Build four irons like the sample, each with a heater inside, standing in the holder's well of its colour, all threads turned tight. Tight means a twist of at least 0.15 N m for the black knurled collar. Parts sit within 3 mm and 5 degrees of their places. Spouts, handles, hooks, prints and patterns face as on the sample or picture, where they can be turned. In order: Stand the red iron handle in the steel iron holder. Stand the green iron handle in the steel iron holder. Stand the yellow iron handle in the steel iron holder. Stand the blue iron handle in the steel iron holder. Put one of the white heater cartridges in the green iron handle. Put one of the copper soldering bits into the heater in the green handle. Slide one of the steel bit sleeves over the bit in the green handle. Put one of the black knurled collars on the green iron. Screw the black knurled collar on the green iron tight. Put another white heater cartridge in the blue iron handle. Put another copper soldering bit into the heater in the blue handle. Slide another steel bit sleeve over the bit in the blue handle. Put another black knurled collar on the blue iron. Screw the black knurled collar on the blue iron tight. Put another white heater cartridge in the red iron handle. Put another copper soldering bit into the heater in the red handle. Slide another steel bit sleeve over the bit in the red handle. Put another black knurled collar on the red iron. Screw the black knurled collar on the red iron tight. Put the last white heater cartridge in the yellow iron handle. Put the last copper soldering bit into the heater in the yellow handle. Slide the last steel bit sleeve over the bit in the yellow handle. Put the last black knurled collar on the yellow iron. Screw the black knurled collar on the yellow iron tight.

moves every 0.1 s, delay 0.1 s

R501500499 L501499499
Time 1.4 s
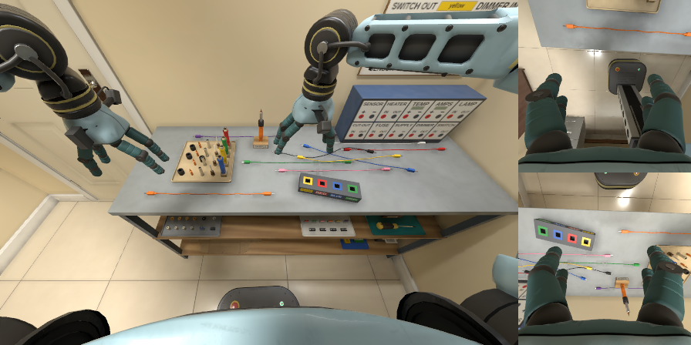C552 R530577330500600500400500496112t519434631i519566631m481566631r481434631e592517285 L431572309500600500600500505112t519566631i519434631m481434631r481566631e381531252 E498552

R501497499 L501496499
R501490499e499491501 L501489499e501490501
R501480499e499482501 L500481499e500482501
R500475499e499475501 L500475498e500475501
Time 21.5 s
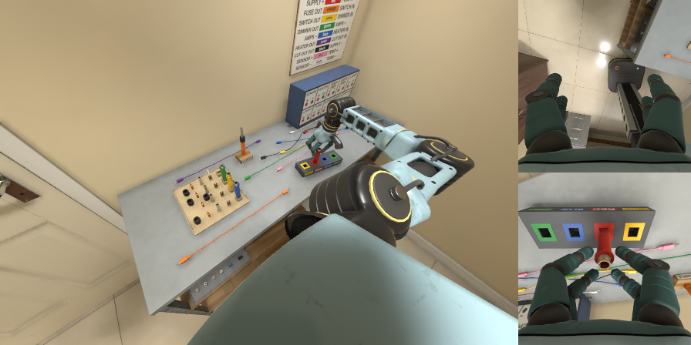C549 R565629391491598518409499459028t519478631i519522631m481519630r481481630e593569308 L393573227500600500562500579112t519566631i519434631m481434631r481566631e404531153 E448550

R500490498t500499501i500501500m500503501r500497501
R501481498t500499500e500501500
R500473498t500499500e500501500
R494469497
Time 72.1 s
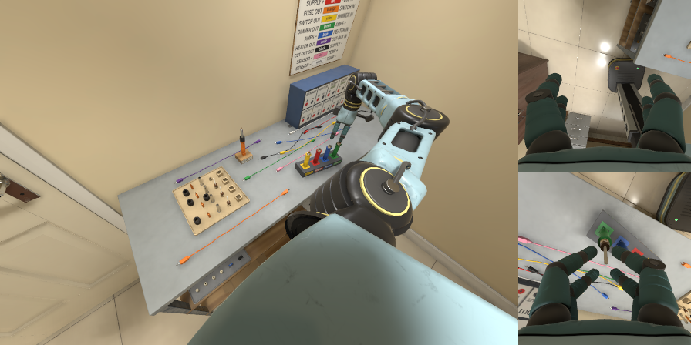C549 R588615400497600499452498412018t519483631i519517631m481516631r481484631e584557324 L393573227500600500562500579112t519566631i519434631m481434631r481566631e404531152 E448550

R488471493499498500500
R477478488499496500500
R464486482500492500500e511505487
R453492476500489501500e512507485
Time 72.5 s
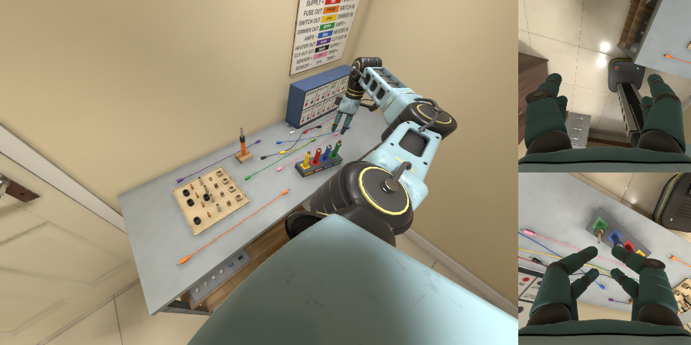C549 R582606397497600499455498411018t519483631i519517631m481517631r481483631e587556321 L393573227500600500562500579112t519566631i519434631m481434631r481566631e404531152 E448550

R445497472500487501500e510507487
R441500470500486502500e507505491
R439504470500485502500e504505494
R439506469500485502500
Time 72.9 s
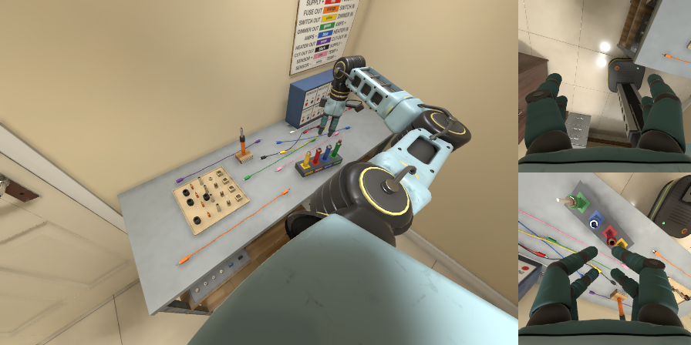C549 R563604388497600499470498405018t519483631i519517631m481517631r481483631e590558317 L393573227500600500562500579112t519566631i519434631m481434631r481566631e404531153 E448550

R440507469500485502500
R440509469500485502500
R440510469499485502500
R440511469499485502500e490498513
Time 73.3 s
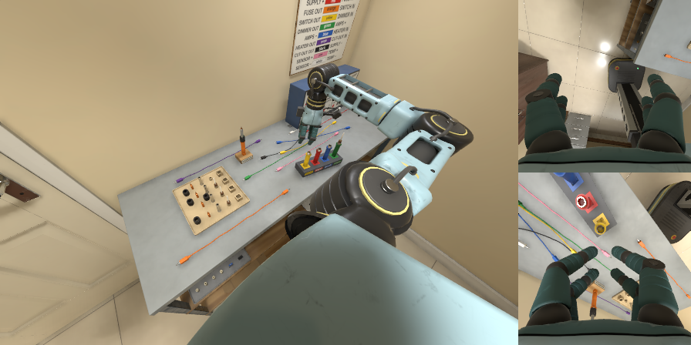C549 R541607378496600500488499401018t519483631i519517631m481517631r481483631e589558318 L393573227500600500562500579112t519566631i519434631m481434631r481566631e404531153 E448550

R440512469499485502500e486498517
R440512470500485502500e482497520
R440512470500485502500
R441513470500485502500
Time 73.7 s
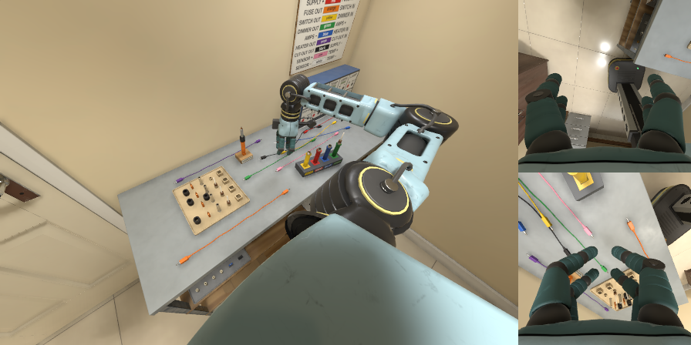C549 R520612368496600499507499400018t519483631i519517631m481517631r481483631e583556325 L393573227500600500562500579112t519566631i519434631m481434631r481566631e404531152 E448550

R441514469499485502500
R441515469499485502500
R441515469499485503500
R441516469500485503500
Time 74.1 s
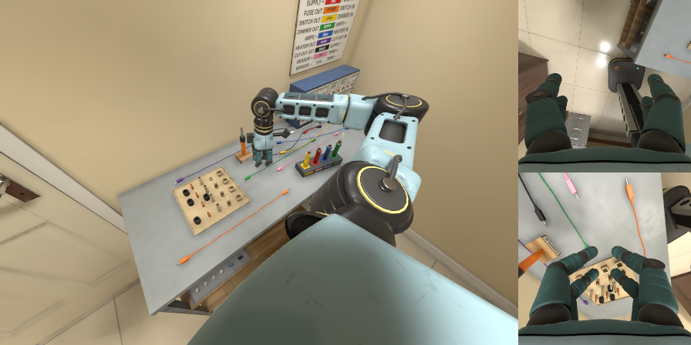C549 R498617357495600497525499403018t519483631i519517631m481517631r481483631e571553335 L394573227500600500562500579112t519566631i519434631m481434631r481566631e404531152 E448550

R442517469500485502500
R442518470500485502500
R442519470499485502500e442495518 Le500500500
R443520470499485502500
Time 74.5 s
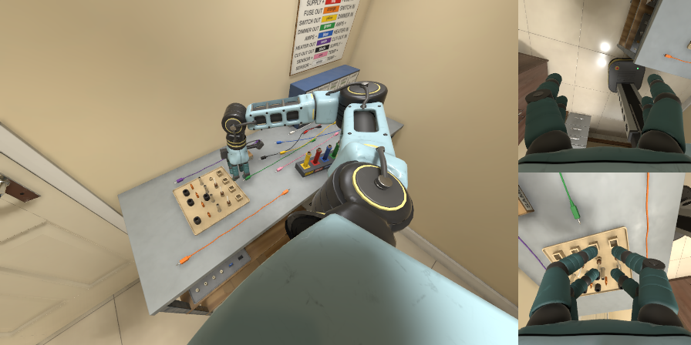C549 R477623347494600496543499410018t519483631i519517631m481517631r481483631e552551343 L394573227500600500562500579112t519566631i519434631m481434631r481566631e404531152 E448550

R444521471500485502500
R445523471500485502500
R449523473500486502500
R455523476500487502500
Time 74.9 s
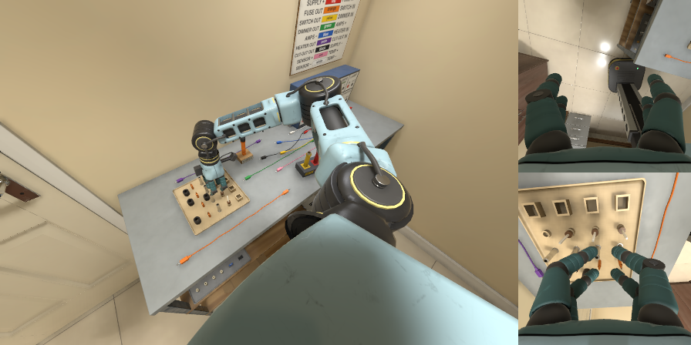C549 R457631337494600494559499419018t519483631i519517631m481517631r481483631e531553345 L394573227500600500562500579112t519566631i519434631m481434631r481566631e405531152 E448550

R464524481500490502500
R473525486500493502500
R485525491
R494523495
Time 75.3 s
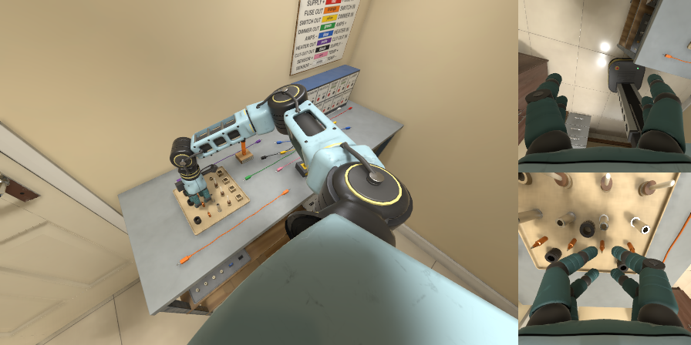C549 R445640330494600493568499427018t519483631i519517631m481517631r481483631e518557343 L394573227500600500562500579112t519566631i519434631m481434631r481566631e405531152 E448550

R499518498
R501513500e494504498
hold
hold
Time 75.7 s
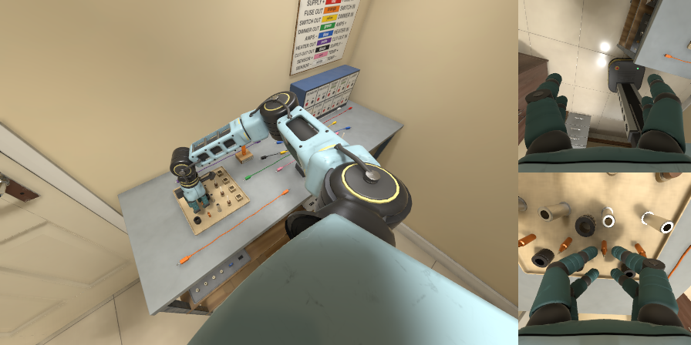C549 R444647330493600493568500427018t519483631i519517631m481517631r481483631e516559342 L394573227500600500562500579112t519566631i519434631m481434631r481566631e405531152 E448550

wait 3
R501500500
R502500501
hold
hold
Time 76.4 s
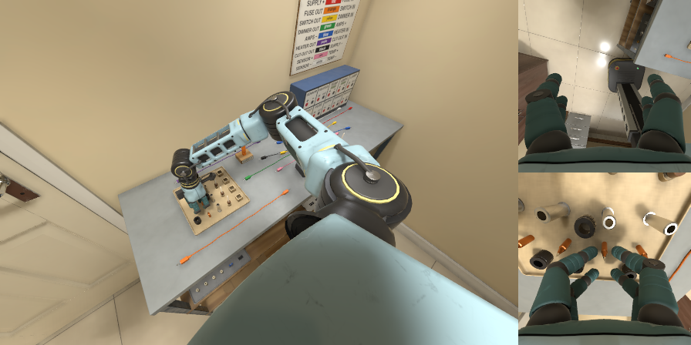C549 R444647330493600493568500427018t519483631i519517631m481517631r481483631e517559342 L394573227501600500562500579112t519566631i519434631m481434631r481566631e405531152 E448550

hold
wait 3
R500501499t500505500i500495500m500495500r500504500
hold
R500501499t500505500i500495500m500495500r500504500
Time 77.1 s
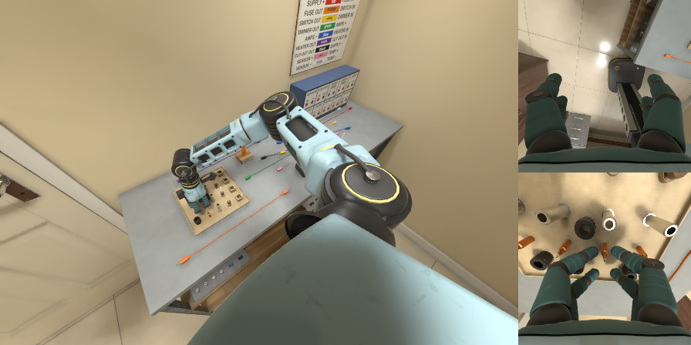C549 R444647330493600493568500427011t519487631i519514631m481514631r481486631e516560342 L394573227501600500562500579112t519566631i519434631m481434631r481566631e405531152 E448550

Rt500504500i500495500m500496500r500504500
Rt500501499i500498499m500498499r500501499
Rt500504498i500493497m500494498r500506498
R501496500t500507497i500489495m500490496r500510496
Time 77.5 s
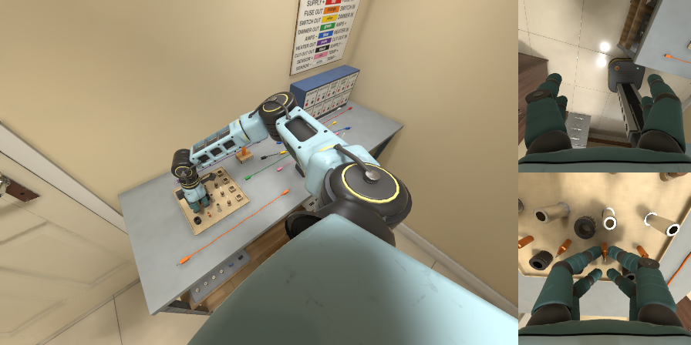C549 R444648330493600493568500427006t519489631i519511631m481510630r481489630e516560342 L394573227501600500562500579112t519566631i519434631m481434631r481566631e405531152 E448550

R501492500t500508497i500488495m500489496r500511496
R501484500t500508497m500492496
R503477500i500488495
R510472503
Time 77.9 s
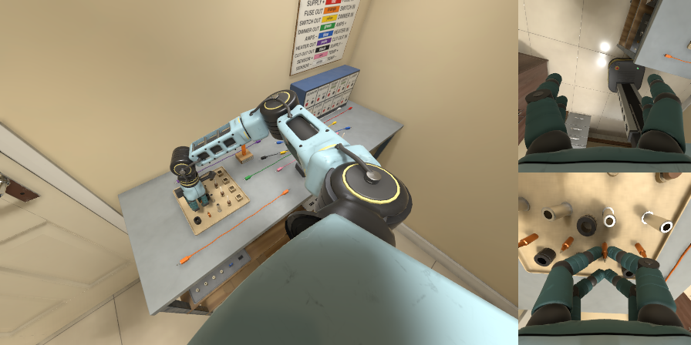C549 R444643330493600493568500427003t519491630i519510630m481505629r481493629e518558343 L394573227501600500562500579112t519566631i519434631m481434631r481566631e405531152 E448550

R519472508
R531473514
R541474518
R550476521
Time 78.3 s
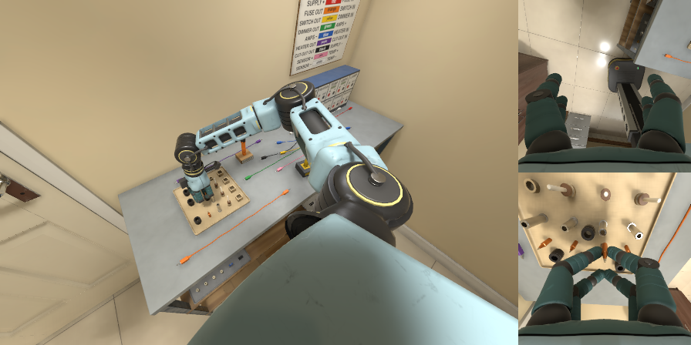C549 R453633334492599494568501427003t519491630i519510630m481505629r481493629e530553345 L394573227501600500562500579112t519566631i519434631m481434631r481566631e405531152 E448550

R554477523
R556479524
R557481524
R557482524499499499500
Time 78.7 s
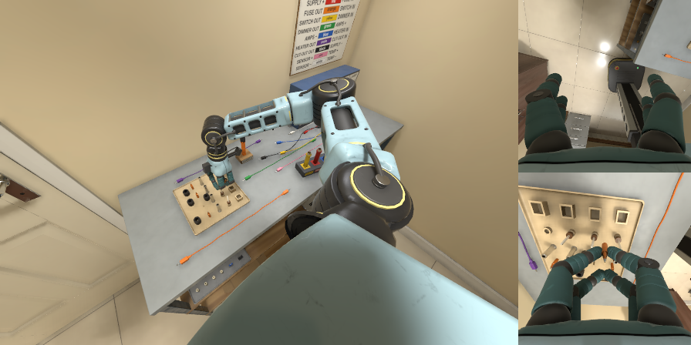C549 R472625343492599494568501427003t519491630i519510630m481505629r481493629e551552343 L394573227501600500562500579112t519566631i519434631m481434631r481566631e404531152 E448550

R557483524
R557484525
R558485525
R558485525
